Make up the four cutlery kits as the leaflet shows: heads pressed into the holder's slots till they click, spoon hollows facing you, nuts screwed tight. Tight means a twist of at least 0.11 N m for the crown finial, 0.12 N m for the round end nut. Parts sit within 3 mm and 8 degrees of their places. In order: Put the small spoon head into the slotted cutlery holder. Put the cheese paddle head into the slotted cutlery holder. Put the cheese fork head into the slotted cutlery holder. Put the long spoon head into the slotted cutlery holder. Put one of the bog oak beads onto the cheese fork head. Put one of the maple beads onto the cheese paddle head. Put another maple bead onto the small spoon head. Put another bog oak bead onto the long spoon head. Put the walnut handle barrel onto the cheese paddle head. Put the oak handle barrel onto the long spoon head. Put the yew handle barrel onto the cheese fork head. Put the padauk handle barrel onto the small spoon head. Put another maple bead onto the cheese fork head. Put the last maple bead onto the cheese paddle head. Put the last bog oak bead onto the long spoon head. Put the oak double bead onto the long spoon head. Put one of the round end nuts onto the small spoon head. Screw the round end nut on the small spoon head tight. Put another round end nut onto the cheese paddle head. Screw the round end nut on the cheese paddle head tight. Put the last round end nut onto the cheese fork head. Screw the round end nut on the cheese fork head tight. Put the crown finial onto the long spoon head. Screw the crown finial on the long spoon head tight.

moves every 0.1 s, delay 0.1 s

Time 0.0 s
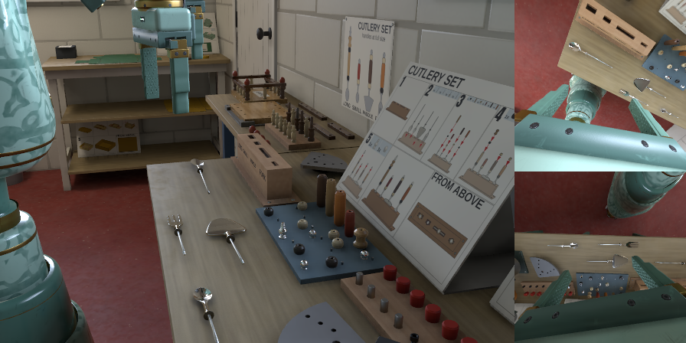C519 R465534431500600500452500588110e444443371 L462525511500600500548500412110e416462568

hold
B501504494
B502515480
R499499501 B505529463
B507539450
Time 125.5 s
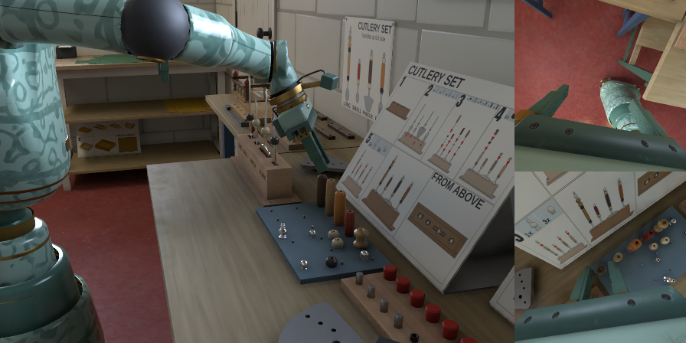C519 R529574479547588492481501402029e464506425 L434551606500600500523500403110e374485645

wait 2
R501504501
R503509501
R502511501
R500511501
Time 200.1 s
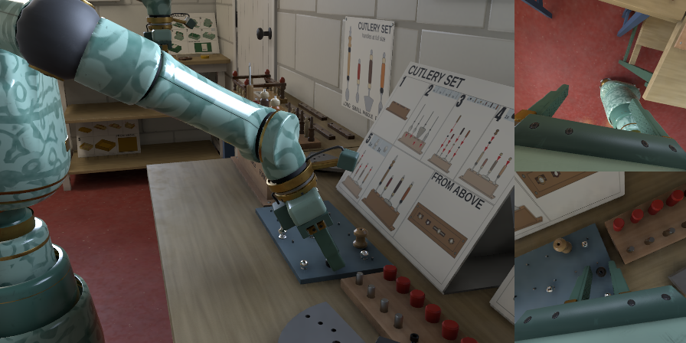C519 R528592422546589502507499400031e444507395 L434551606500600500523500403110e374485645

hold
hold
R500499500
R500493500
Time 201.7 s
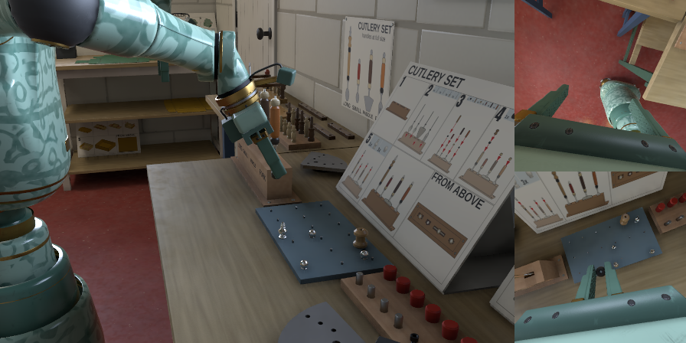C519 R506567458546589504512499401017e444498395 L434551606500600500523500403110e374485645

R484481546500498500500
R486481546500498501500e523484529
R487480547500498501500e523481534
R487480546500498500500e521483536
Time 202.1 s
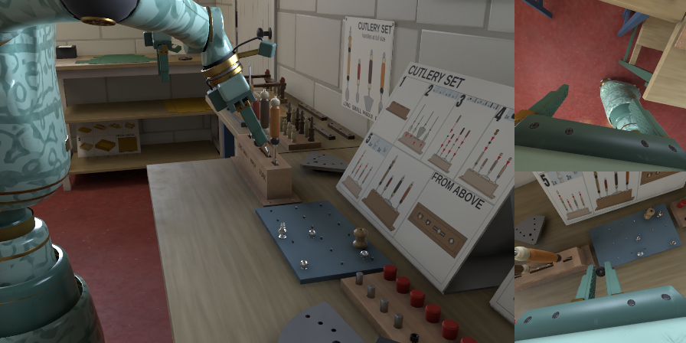C519 R500559478546589506514499401017e453493405 L434551606500600500523500403110e374485645

R487480546500498500500e518481536
R488481546500498500500
R489480547501498500500
R490481547501498500500
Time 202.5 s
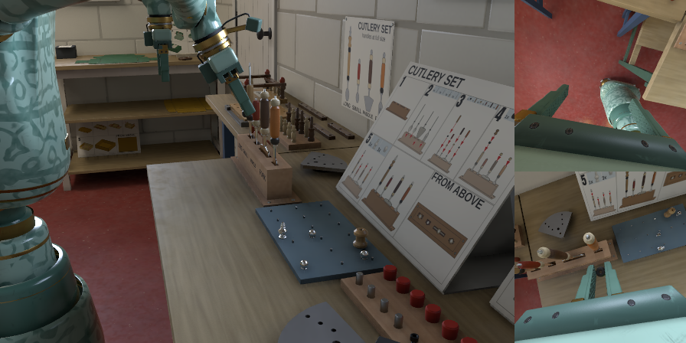C519 R494550499545589507517499401017e461484422 L434551606500600500523500403110e374484645

R492480547500498500500
R495480548500498500500
R497480548501498500500
R499480547501498500500
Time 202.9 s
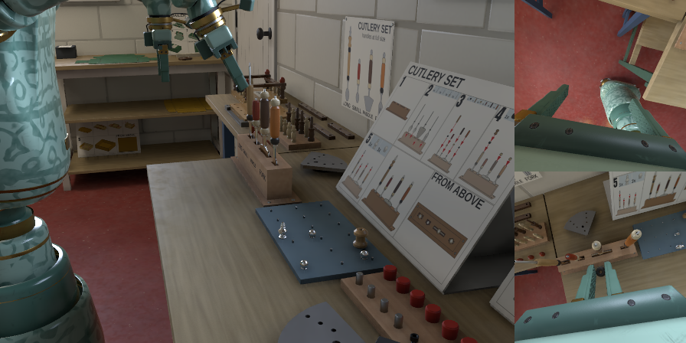C519 R490542520545589508520499402017e465477442 L434551606500600500523500403110e374484645

R500480547501498500500
R500482545501498499500
R500484540500498499500
R500487532
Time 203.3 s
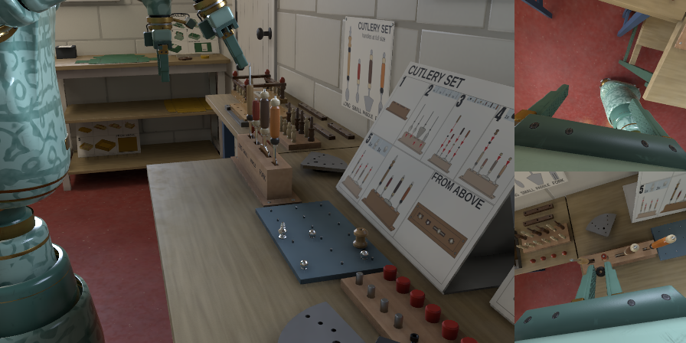C519 R490534541545589510522500403017e464474461 L434551606500600500523500403110e374484645

R501490523501499500500
R501493516
R500495511501499499500
R500497506
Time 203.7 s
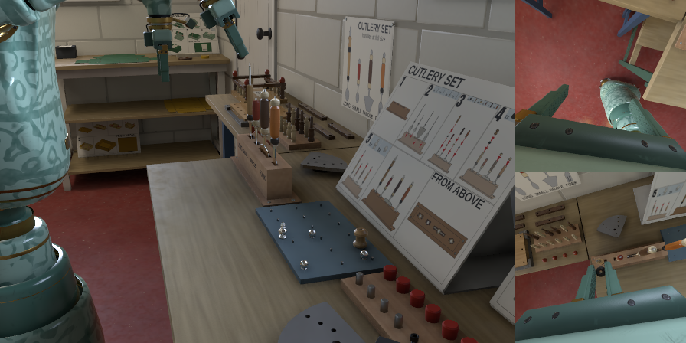C519 R490530551544589511524500403017e462474471 L434551606500600500523500403110e374484645

hold
hold
hold
hold
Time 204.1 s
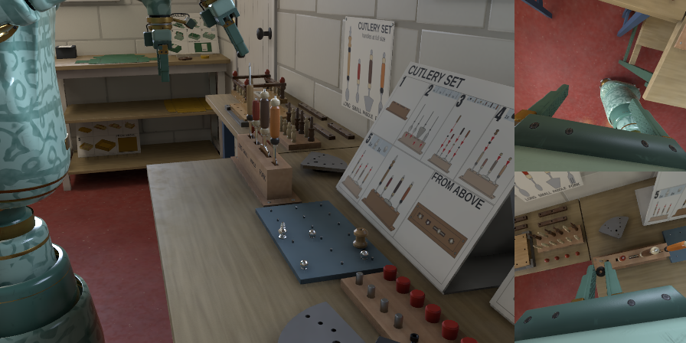C519 R490529552545589511524500403017e461474473 L434551606500600500523500403110e374484645

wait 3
R502500500
R505501501
R505501501
R504501500
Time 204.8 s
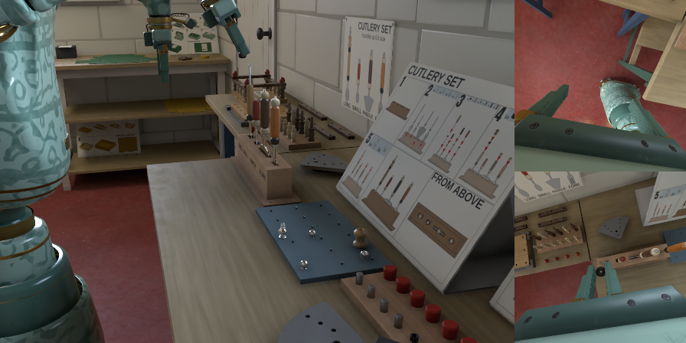C519 R491530552545589511524500403017e461474473 L434551606500600500523500403110e374484645

R504501500
R505501501
R504501501
R503502501
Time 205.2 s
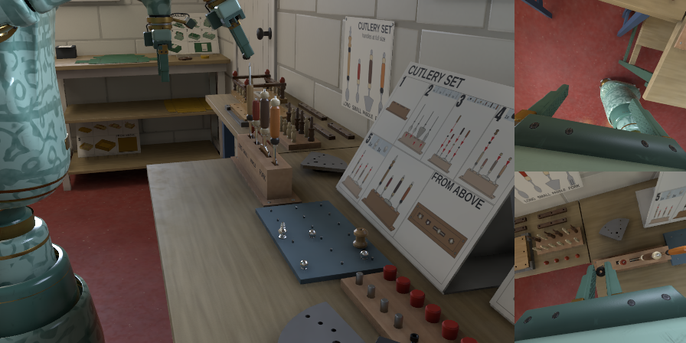C519 R493530552545589511524500403017e462476473 L434551606500600500523500403110e374484645

R503503500
R503503500
R501502500
R499502500
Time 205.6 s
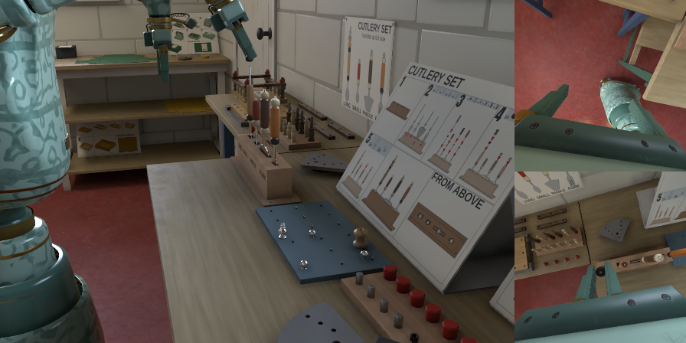C519 R495532553545589511524500403017e462477474 L434551606500600500523500403110e374484645

R499503500
R500503499
R500503499
R499503500
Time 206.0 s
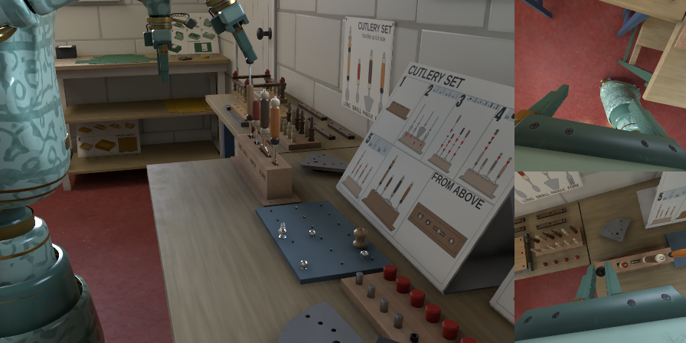C519 R495533553545589511524500403017e462478474 L434551606500600500523500403110e374484645

R499503500
R500502500
hold
hold
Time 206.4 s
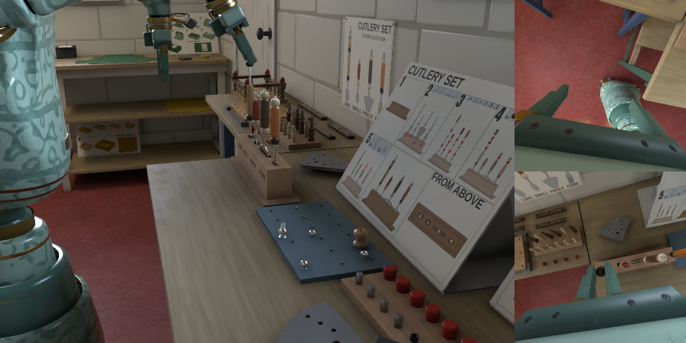C519 R495535553545589511524500403017e462478474 L434551606500600500523500403110e374484645

R499504500
R499509500499500500500
R500512500e500503502
R500512500
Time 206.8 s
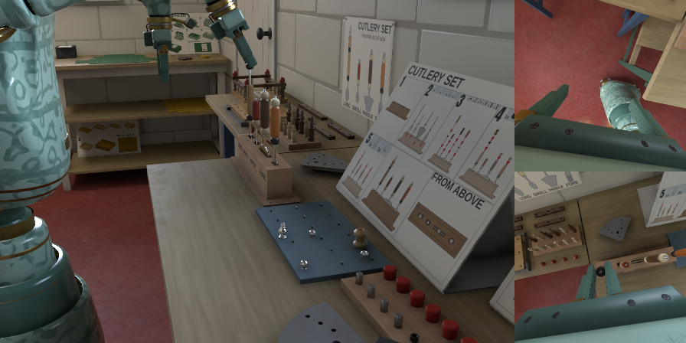C519 R495537553545589511524500403017e463480474 L434551606500600500523500403110e374484645

R499512499
R499513499
R500512500
R500510500
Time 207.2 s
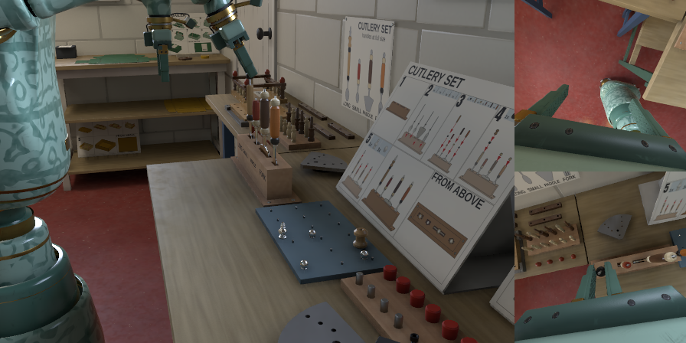C519 R495542553545589511524499403017e463482475 L434551606500600500523500403110e374485645

R499505500
hold
hold
hold
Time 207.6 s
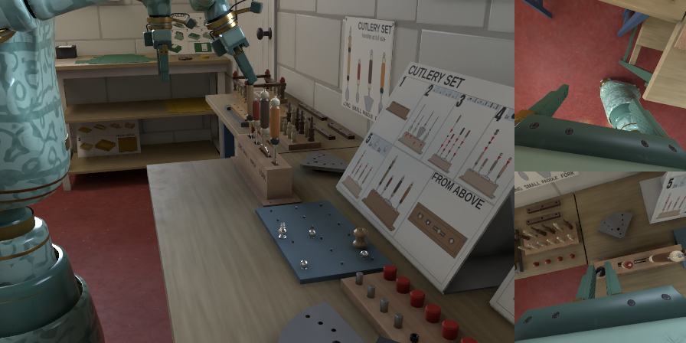C519 R495545553545589511524500403017e463483475 L434551606500600500523500403110e374485645

R500500500500500500514
hold
hold
R499499499
hold
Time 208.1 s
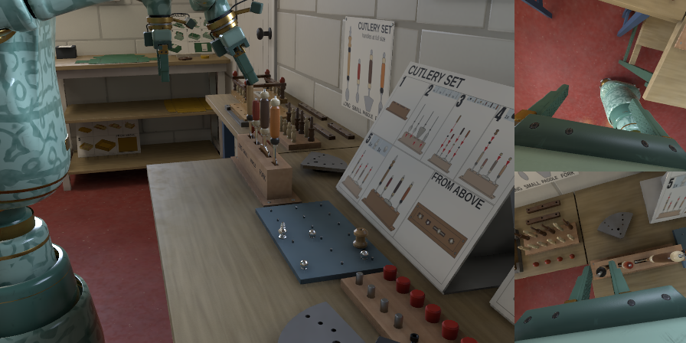C519 R495545553545589511524500403031e463484475 L434551606500600500523500403110e374485645

hold
R497500499
R492500498
R487499496
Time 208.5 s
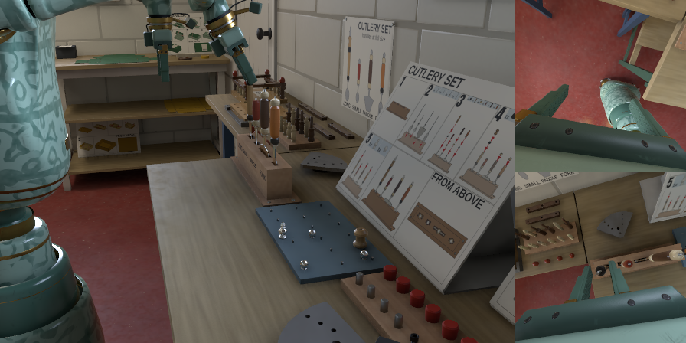C519 R494545552545589511524500403031e464483475 L434551606500600500523500403110e374485645

R483499493
R482502485
R484506474500501500500
R487509463
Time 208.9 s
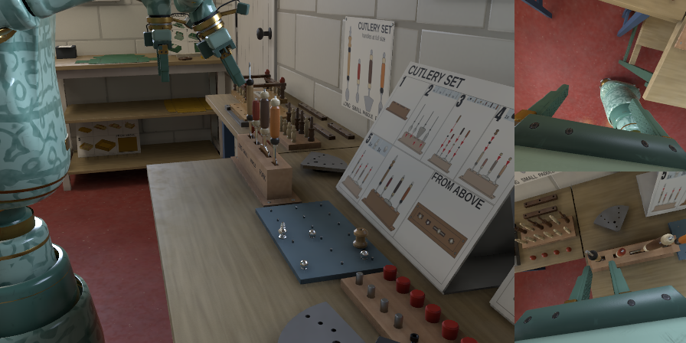C519 R487546547545589511524500403031e464481471 L434551606500600500523500403110e374485645

R491511454500502501500
R494512450500503501500
R496513449
R498514449499502500500e499503456
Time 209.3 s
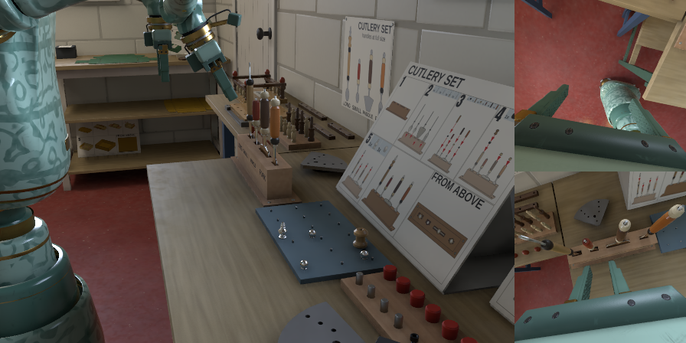C519 R484551527545589510521500402031e466480455 L434551606500600500523500403110e373485645

R502514449499503500500e496504455
R508513450
R513513451499502500500
R516514452499503501500
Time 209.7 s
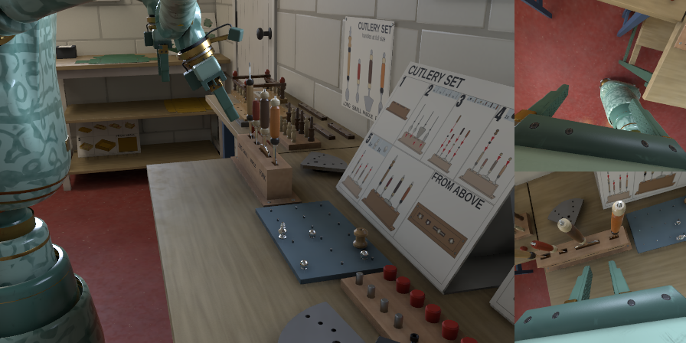C519 R486557505546589509519500402031e465483434 L434551606500600500523500403110e373485645

R519513454
R520513454500502500500
R520513454500502499500
R522512455500502499500
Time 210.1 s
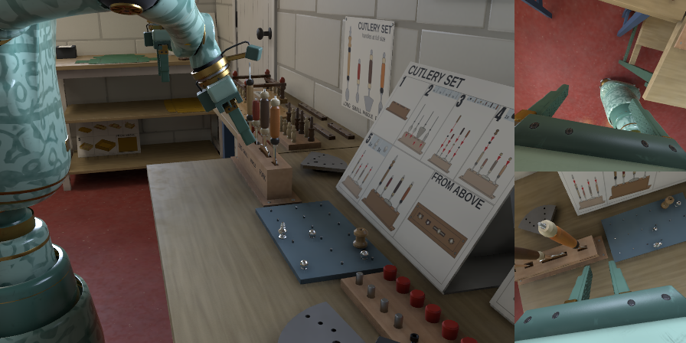C519 R495563485545589507515500401031e459490415 L434551606500600500523500403110e373485645

R524513457500502500500
R527512459500502500500e485507480
R530511460500502500500
R533510463500502500500
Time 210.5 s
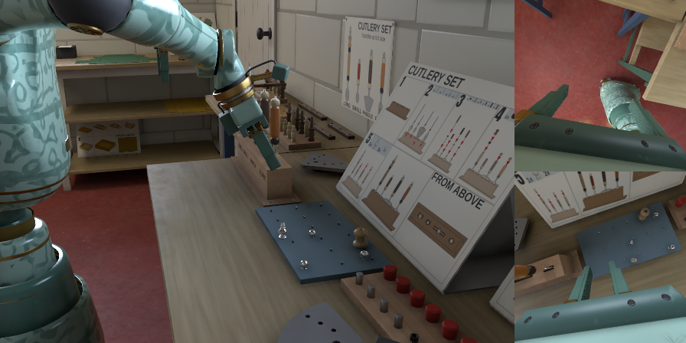C519 R507569466546589505513500401031e451495402 L434551606500600500523500403110e373485645

R536511465500502499500
R538510467500502499500
R538510467500502499500
R537509470500502499500
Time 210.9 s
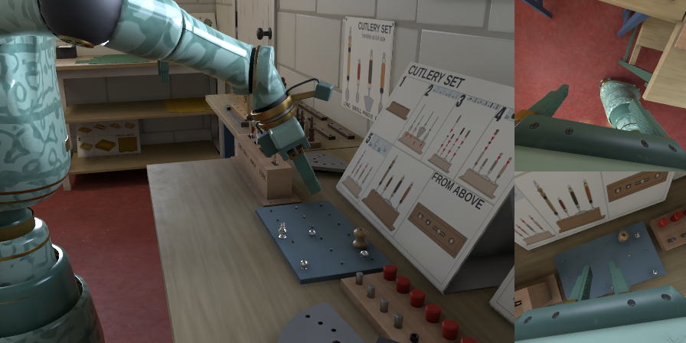C519 R524574450546589504510500400031e449498400 L434551606500600500523500403110e373485645

R534509472500502499500
R529508477
R521509483500501500500
R513509490
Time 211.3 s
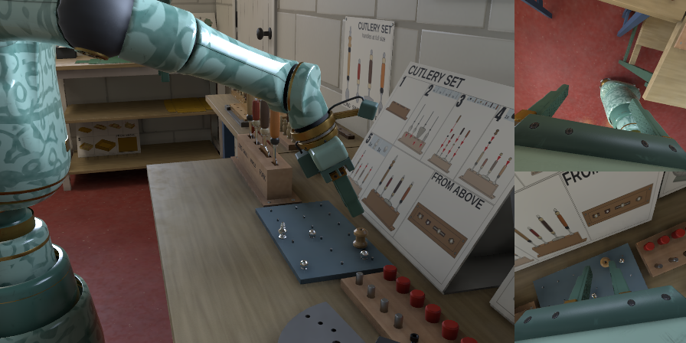C519 R538579439546589503508499400031e452502404 L434551606500600500523500403110e373485645

R506509497e505502507
R501507500
R500502501
hold
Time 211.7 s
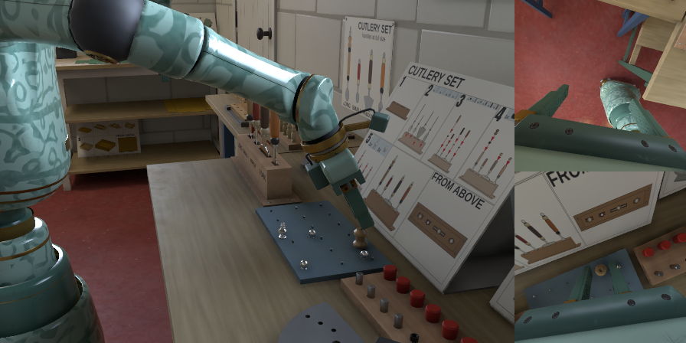C519 R540582437546589503507499400031e455504407 L434551606500600500523500403110e374485645

hold
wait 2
R500505501
R500510501
R500512501
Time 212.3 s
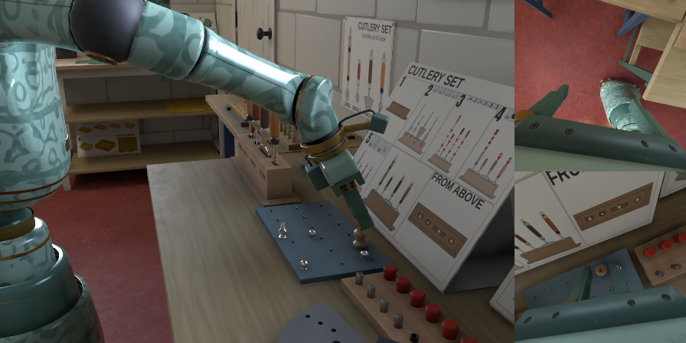C519 R540583437546589503507500400031e455504407 L434551606500600500523500403110e374485645

R499512500
R499511500
R500511500
R500509499
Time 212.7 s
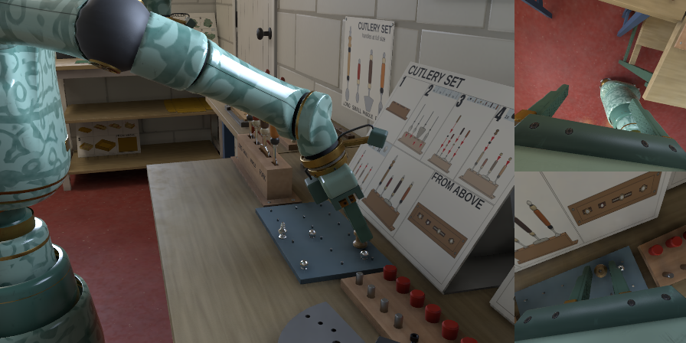C519 R540589438546589503507500400031e456507409 L434551606500600500523500403110e374485645

R500507499
hold
hold
hold
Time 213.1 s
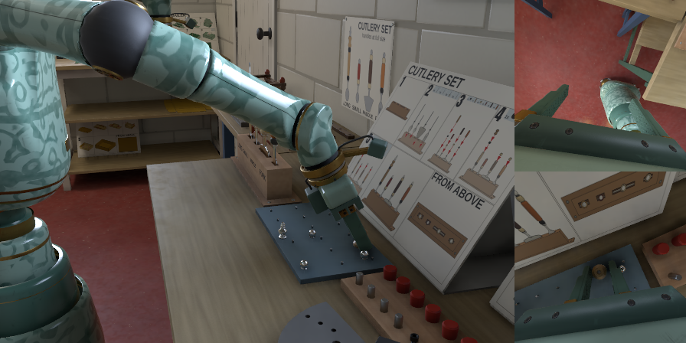C519 R541592437546589503507500400031e456509410 L434551606500600500523500403110e374485645

R499499500500500500469
hold
R500500500
hold
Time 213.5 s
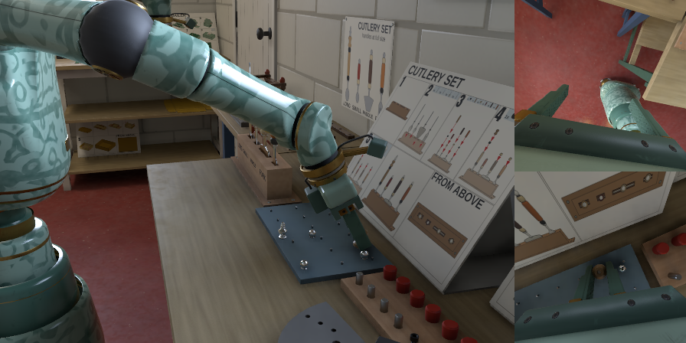C519 R540592437546589503507500400022e456509410 L434551606500600500523500403110e374485645

R500496500
R499490500
R498481503
R495474508
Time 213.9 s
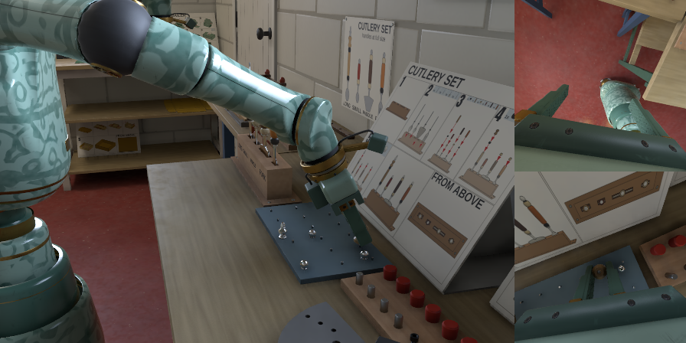C519 R540589438546589503507500400022e456508409 L434551606500600500523500403110e374485645

R492469517500499500500
R488466527
R485465534500498500500e500478500
R484466537
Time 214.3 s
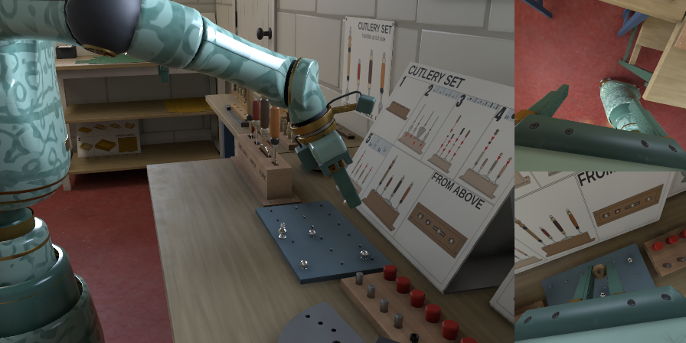C519 R536575447547588503508500400022e454501406 L434551606500600500523500403110e374485645

R483466539500498501500
R483466539
R483467539500498501500
R482469540
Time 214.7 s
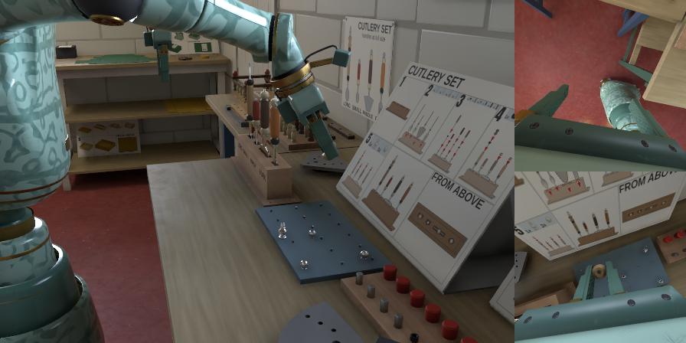C519 R529560463546588504511499401022e455493408 L434551606500600500523500403110e374485645

R481471542500498501500
R481473543500498501500e509479522
R481475545500498500500e507477525
R480477545500498500500
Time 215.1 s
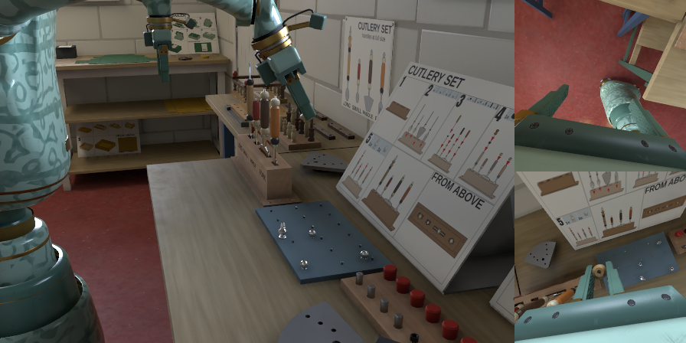C519 R520548482546589506514499401022e458484416 L434551606500600500523500403110e374485645

R480478544500498500500
R480479545500498500500
R480479546500498501500
R480480545500498501500
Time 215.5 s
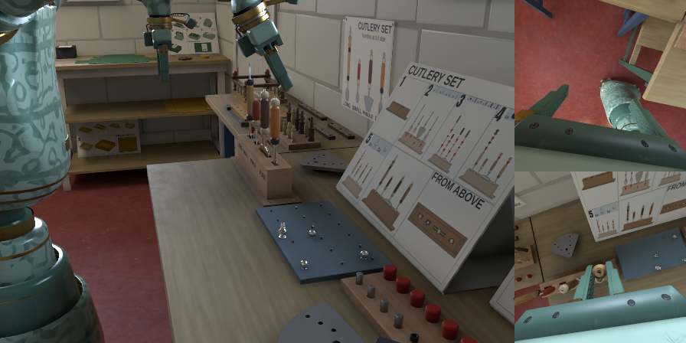C519 R510537504545589507517499401022e462474432 L434551606500600500523500403110e374485645

R480482546500498500500
R479485547501497500500e500484540
R479490548501497500500
R479493548
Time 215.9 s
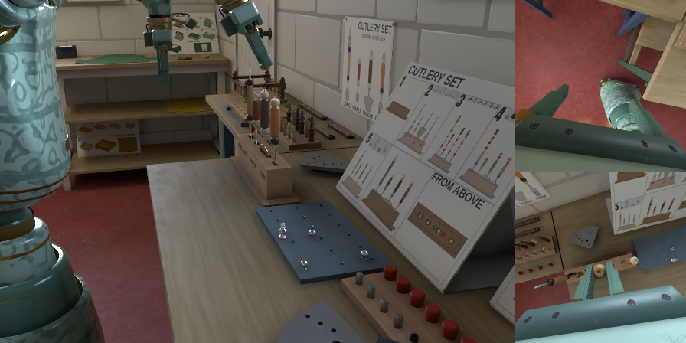C519 R502531522545589509520499402022e462469445 L434551606500600500523500403110e374485645

R479496547500498500500
R481497544500497500500
R484498537
R487498529501499500500
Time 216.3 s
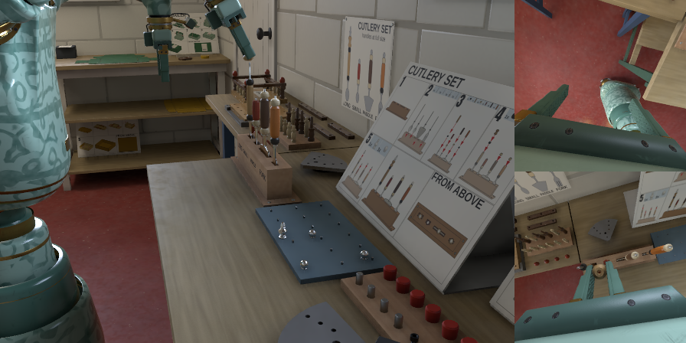C519 R493530542544589510523499403022e460467463 L434551606500600500523500403110e374485645

R490498521
R493499515500499499500
R496500509
R498499503501499500500
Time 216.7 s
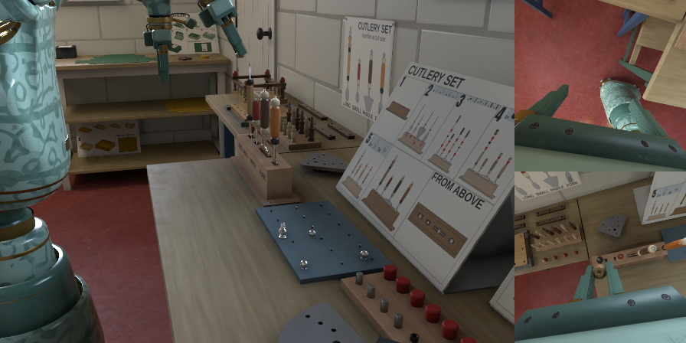C519 R489529551545589510524499403022e458467473 L434551606500600500523500403110e374485645

R499499500
R500499499500500500500
hold
hold
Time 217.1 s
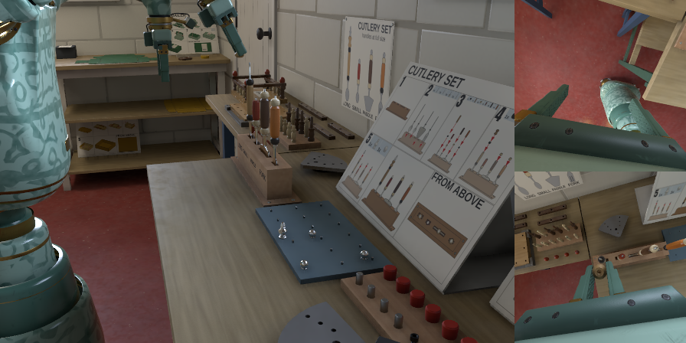C519 R489529551544589511524500403022e458467473 L434551606500600500523500403110e374485645

hold
hold
R501500500
R502501501
R503501501
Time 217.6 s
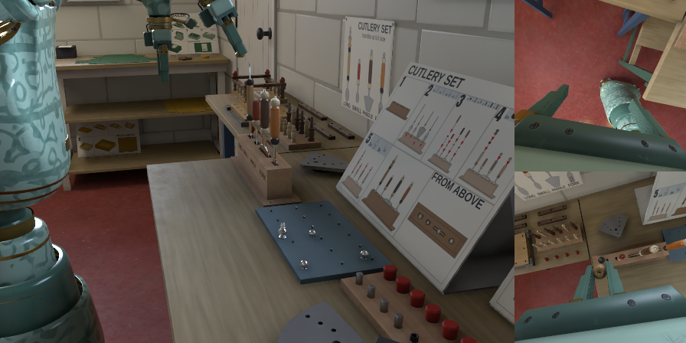C519 R489529551544589511524500403022e458467474 L434551606500600500523500403110e374485645

R504501500
R505501500
R505501501
R504501501
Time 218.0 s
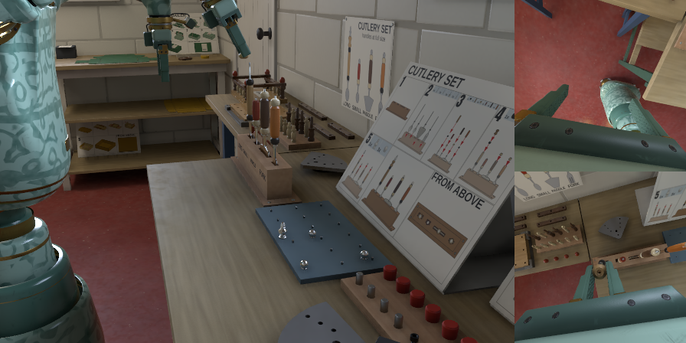C519 R491530552544589511524500403022e459469474 L434551606500600500523500403110e374485645

R504501501
R504500501
R503500500
R503502500
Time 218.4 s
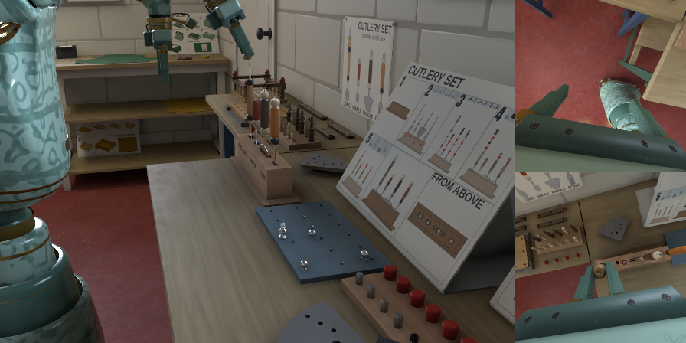C519 R493531553544589511524500403022e459470475 L434551606500600500523500403110e374485645

R503503500
R502503500
R501502500
R500502500
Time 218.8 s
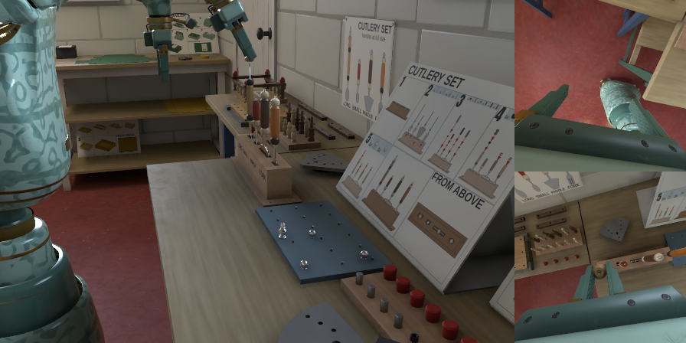C519 R494532553544589511524500403022e460471475 L434551606500600500523500403110e374485645

R499503500e498497502
R499503500e498497501
R500504500e500501500
R500503500e501502500
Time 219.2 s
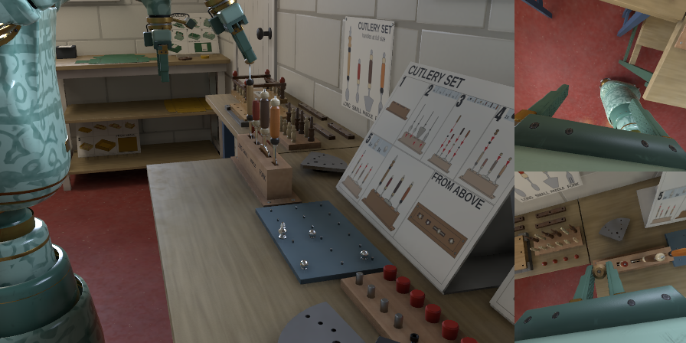C519 R494533553545589511524500403022e459471476 L434551606500600500523500403110e373485645

R500503500e502504500
Re501502499
hold
hold
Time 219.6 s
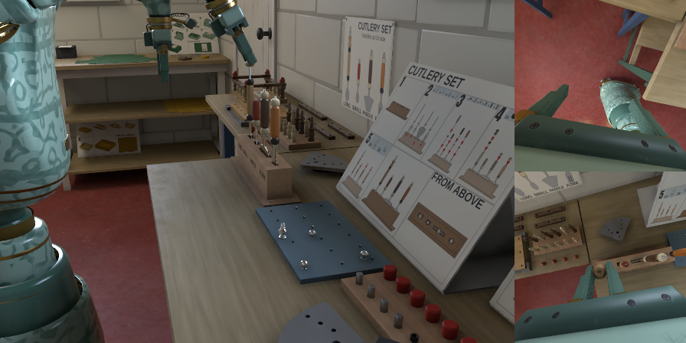C519 R495535553545589511524500403022e460472476 L434551606500600500523500403110e374485645

R499500499
hold
hold
R500504500
R500508500
